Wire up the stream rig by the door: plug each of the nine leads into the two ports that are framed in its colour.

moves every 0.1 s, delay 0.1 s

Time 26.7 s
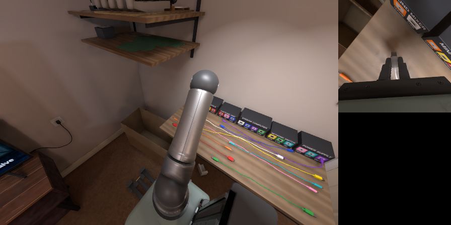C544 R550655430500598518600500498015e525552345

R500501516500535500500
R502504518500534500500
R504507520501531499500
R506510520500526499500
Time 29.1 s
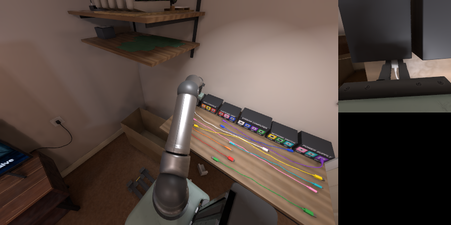C544 R557661447511598514578500438017e519571360

hold
hold
R498495498
R494487493
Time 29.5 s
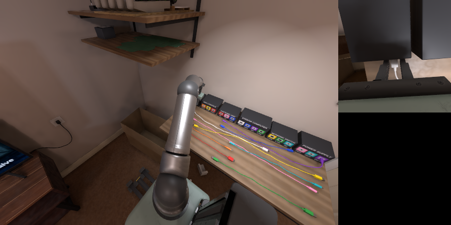C544 R557661447511598514578500438024e519570360

R487480485500496500497
R478475477500490500500
R472479473500482500500e494461473
R469488474500473500500e500467473
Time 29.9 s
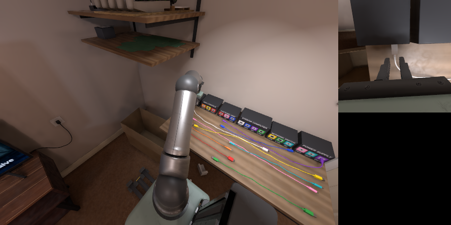C544 R549652439510598516585500447021e515555351

R470496475499468500500
R472499477499467500500
R474500479500467500500
R475500480500467500500
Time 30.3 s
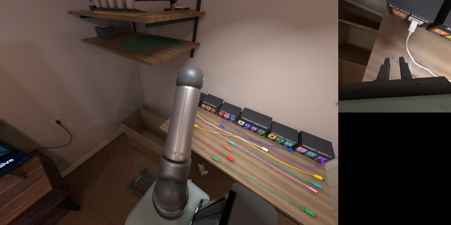C544 R536650428502598518600500492021e517546341

R475500479499467500500
R475500480499467500500
R474502479499467501500
R472506477499467501500
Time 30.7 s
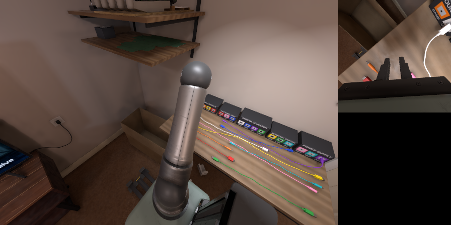C544 R523650418492598515588500548021e520541335

R472509478500470500500
R474513479500475500500
R478515482500482500500
R484513487499491500500
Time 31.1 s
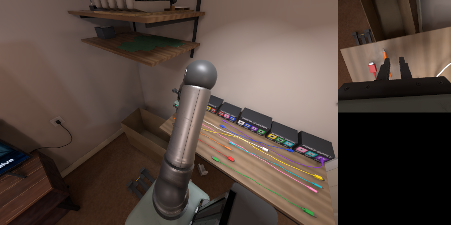C544 R512656409487598511563500578021e521540332

R490508492499497500500
hold
hold
hold
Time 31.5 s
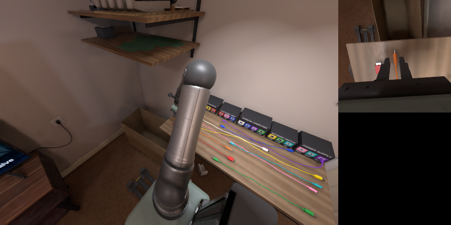C544 R510658407486599510561500579021e521540333

hold
R501513499
R502525498
R502527499
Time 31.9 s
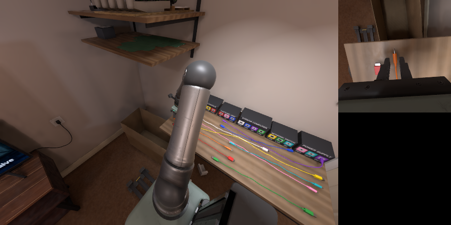C544 R510663406486599510561500579021e522542335

R501521500501501500500
R500512500
R500504499500500500479
hold
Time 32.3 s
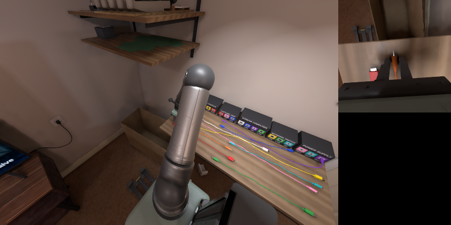C544 R510669406486598511562500579010e522545338

hold
hold
R501499501
R504489504500502500500
R507478509500505500500
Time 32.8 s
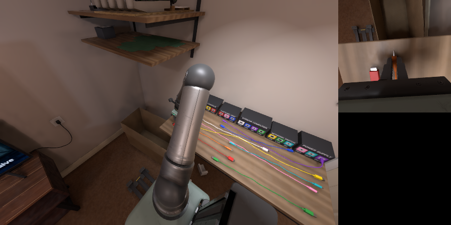C544 R511667407486598511563500578010e522544337

R512471516500516500500
R517470522500527500500
R521479526500533500500
R522491529500535500500
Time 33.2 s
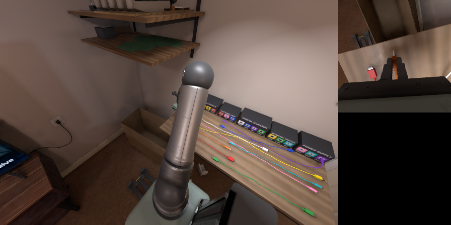C544 R517656414490598514583500557010e518542336

R522498529500536500500e492511515
R522500528501536500500
R522500528501536500500
R522500529501536499500
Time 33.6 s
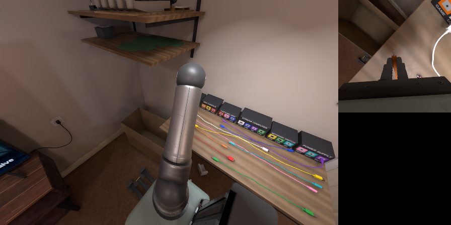C544 R528655429500598518600501497010e514548344

R523501530500536499500
R524502531500535500500
R525507532501531500500
R524511530501525500500
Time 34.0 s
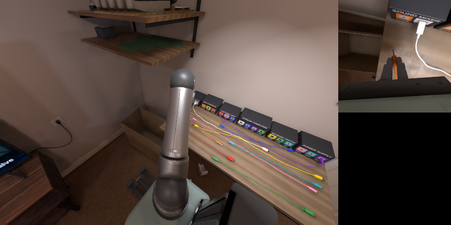C544 R539656442509598515585500448010e510560355

R519514523500514500500
R513513515
R506507507
R502502502
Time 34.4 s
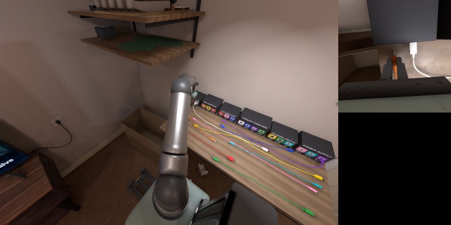C544 R545661450511598514578500437010e512571361

hold
hold
R501500502
R502500504
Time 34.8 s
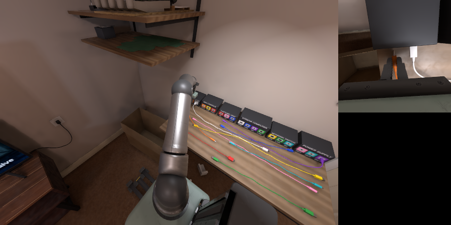C544 R545661450511598514578500438010e513571361

R504500505
R505500506501500499500
R505500506
R505500506
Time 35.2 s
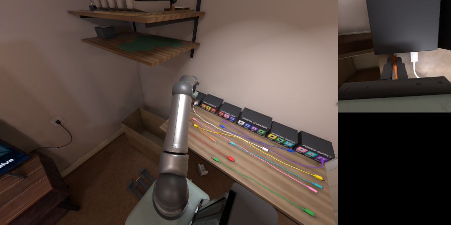C544 R547661453512598514578500438010e514574363

R506500507
R506500508
R507500509
R507500508501500500500
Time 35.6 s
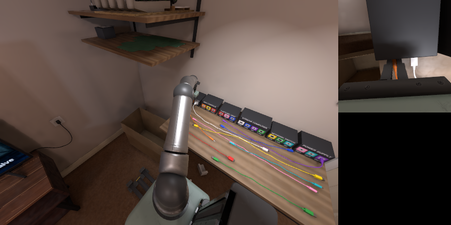C544 R548661454511598513578500437010e515578364

R504500504
R501500501
R500500500
hold
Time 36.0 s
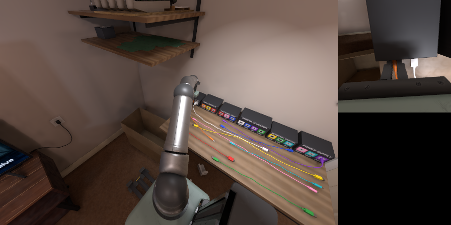C544 R548661454511598514578500438010e515576364

hold
R500500500500500500510
hold
R500500500
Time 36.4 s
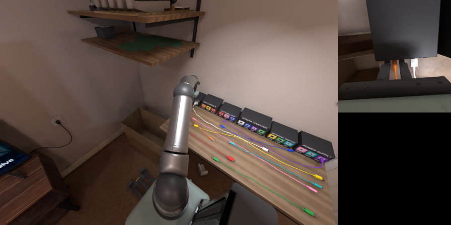C544 R548661454511598514578500438020e515576364

hold
R499498499
R496490494
R494481487500499500503
R501475476500495500500
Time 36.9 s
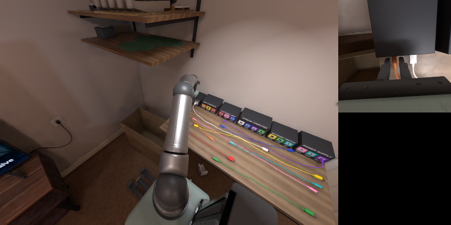C544 R547656450511598515579500439023e514571361

R513475466500490500500
R528484463500483500500
R537495465499476500500
R541500467499473500500
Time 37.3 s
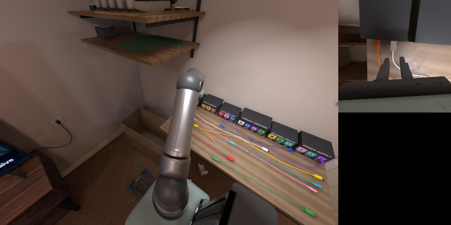C544 R560650434506598517594500465023e521556350

R541500467500471500500
R540500468500469500500
R540500469499469500500
R540500468499469500500
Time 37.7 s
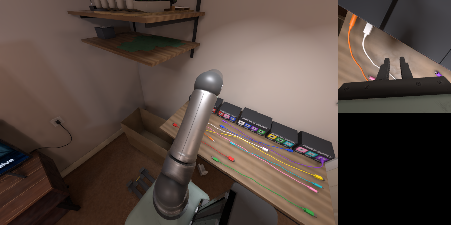C544 R578650420498598518599500511023e537553340

R540501468500469500500
R541503468500471500500
R541506469500474500500
R539511474500478500500
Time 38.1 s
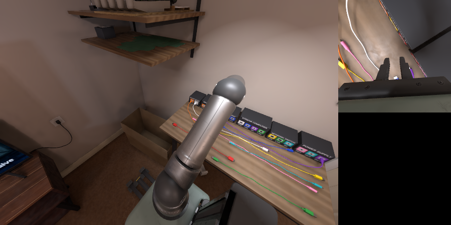C544 R594651408491598516588500547023e552555331

R535515480499483499500
R527515487499490499500
R517512492500496500500
R508506496
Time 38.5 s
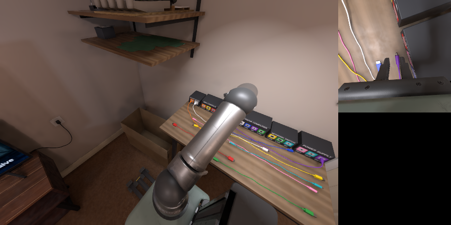C544 R606658401489598514579500562023e560562329

hold
R500500500
hold
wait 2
R502513500500498500500
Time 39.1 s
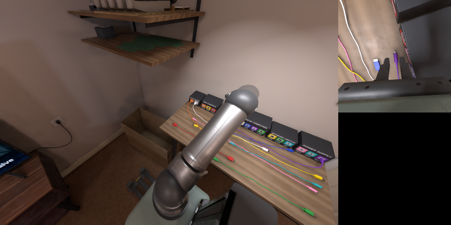C544 R607658401489598514579500562023e561562329

R503525500500497500500e510514502
R503527500500498500500
R501521499
R500512500
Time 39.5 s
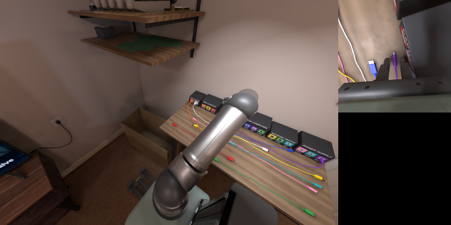C544 R608667401489598513577500564023e564568330

R500504500500500500477
hold
hold
hold
